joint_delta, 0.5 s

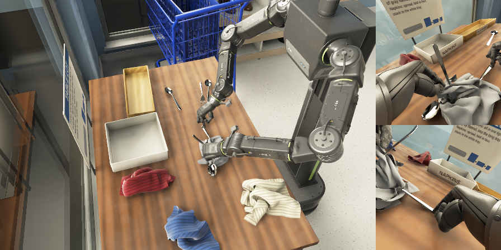R joints 45 33 -87 95 0 -44 97, 505 -33 812, 13 34 -93, 99 6 15, 0, tips 18 37 67, 15 39 104, 5 36 62, -9 34 55, -19 32 51. L joints 57 52 -85 90 79 -25 24, 540 169 879, -11 -41 -91, -95 30 -2, 0, tips 12 -38 103, 19 -41 105, 3 -39 106, -11 -38 102, -23 -39 91. Torso joints 797. Base. Camera 789 919 1906, -14 -66 -74, -97 24 -3

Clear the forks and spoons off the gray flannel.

R496495498485500506501500t500501500i498511502m500500500r500500500l500500500 L487515521457616494363500t506470481i496522488m502512493r500499500l500500500 B500500500
